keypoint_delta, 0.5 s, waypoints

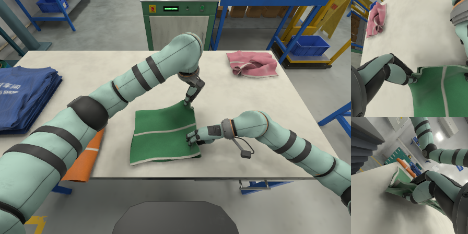R 60 474 206, -46 89 0, -89 -46 0, 3, tips 13 33 103, 18 48 105, 4 49 104. L 45 411 339, -31 91 -28, -67 -42 -62, 1, tips 13 -29 106, 15 -44 106, 4 -43 106. Base. Head 0 46. Camera 1306, 0 83 56, 100 0 0

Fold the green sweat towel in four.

R461452498545512500550524500t501513495i500491497m500496498 L480493492506510531505504521t502477492i502513494m500508496 B501500500 E500499
